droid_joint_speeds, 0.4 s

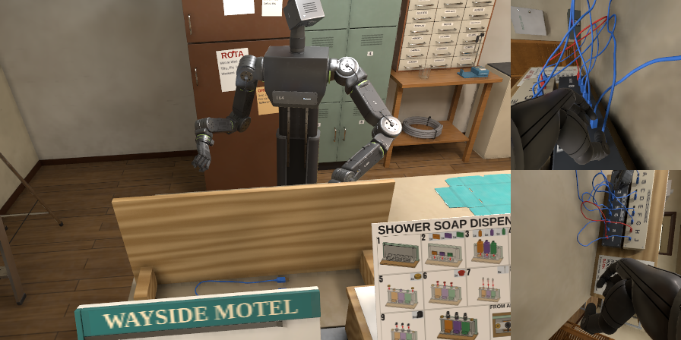R joints -19 12 29 127 42 -61 -83, 417 -380 152, 55 -48 -68, 65 76 0, 16, tips 14 19 91, 14 60 91, 5 37 62, -8 34 55, -18 33 50. L joints 46 39 -70 81 42 -19 -40, 627 150 83, 70 14 -70, -23 97 -3, 11, tips 14 -23 90, 14 -56 92, 5 -37 62, -8 -34 55, -18 -33 48. Torso joints 816. Base. Camera 1698 148 1019, -82 -18 -54, -19 98 -4

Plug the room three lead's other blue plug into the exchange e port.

[0.00, 0.00, 0.00, 0.00, 0.00, 0.00, 0.00, 0.80, 0.000, 0.000, 0.000, 0.000, 0.000, 0.000, 0.000, 0.000, 0.000, 0.000, 0.000, 0.000, 0.000, 0.000, 0.000, -0.72, 0.38, 0.64, 1.02, -0.81, -0.59, 0.67, 0.80, 0.000, 0.009, 0.000, 0.000, -0.008, -0.003, 0.000, 0.000, 0.000, 0.000, 0.000, 0.000, -0.001, 0.000, 0.004, 0.000, -0.001, 0.000, 0.000]
